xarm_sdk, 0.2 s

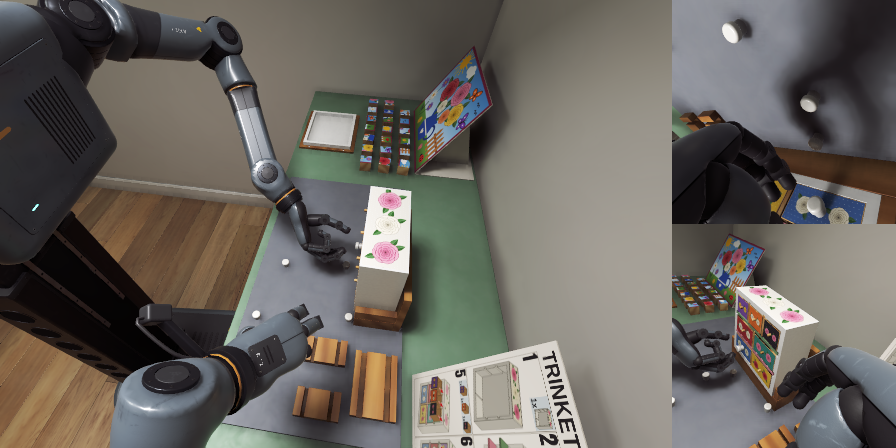R 454 -178 239, -20 37 -91, 88 48 1, 74, tips 17 1 124, 28 92 125, 6 92 125, -13 40 66. L 550 99 108, 98 -9 -17, 18 74 65, 32, tips 17 -23 124, 26 -71 125, 6 -71 125, -13 -40 67. Base. Camera 547 -357 719, -1 64 -77, 100 4 2
right.set_servo_cartesian([453.8, -178.0, 239.3, 179.6, -25.1, 119.1])
right.set_gripper_position(655)
right.move_thumb(16.8, 1.4, 124.1)
right.move_index(27.7, 91.9, 124.9)
right.move_middle(5.6, 91.8, 124.9)
right.move_ring(-13.1, 40.1, 66.3)
left.set_servo_cartesian([549.7, 98.5, 108.5, 104.2, 47.5, 95.6])
left.set_gripper_position(283)
left.move_thumb(16.7, -22.8, 124.1)
left.move_index(25.7, -71.3, 124.9)
left.move_middle(5.6, -71.2, 124.5)
left.move_ring(-13.1, -40.4, 66.5)
base.move(0.0, 0.0, 0.0)

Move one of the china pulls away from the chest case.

right.set_servo_cartesian([453.8, -177.7, 239.4, 179.6, -25.1, 119.1])
right.move_thumb(17.0, 2.0, 124.1)
right.move_index(27.8, 92.6, 124.9)
right.move_middle(5.6, 92.0, 124.9)
right.move_ring(-13.3, 39.8, 66.1)
left.set_servo_cartesian([548.5, 95.2, 110.2, 119.8, 54.1, 114.3])
left.set_gripper_position(280)
left.move_thumb(16.8, -22.7, 124.0)
left.move_index(25.4, -71.4, 124.8)
left.move_middle(5.6, -71.5, 125.2)
left.move_ring(-13.2, -40.4, 66.7)
base.move(-0.1, 0.0, 0.0)
